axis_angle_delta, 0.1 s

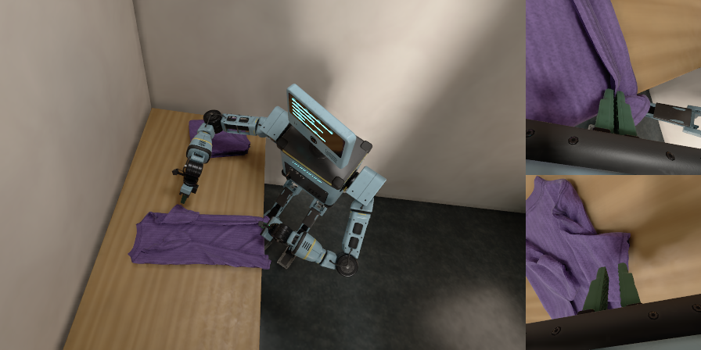R 530 -410 90, 35 -2 -94, -84 -46 -30, 15. L 331 -47 23, -20 -62 -76, -94 -10 33, 3. Base. Camera 1033 242 1436, -54 -28 -80, -63 76 16

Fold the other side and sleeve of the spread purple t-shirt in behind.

right position: -2.0 -0.1 -0.6; rotation: 0.83 -0.29 -0.48 7.4
left position: 0.0 0.0 0.0; rotation: 0.18 -0.67 -0.72 0.1; gripper: 0.0
base: 0.0 0.0 0.0
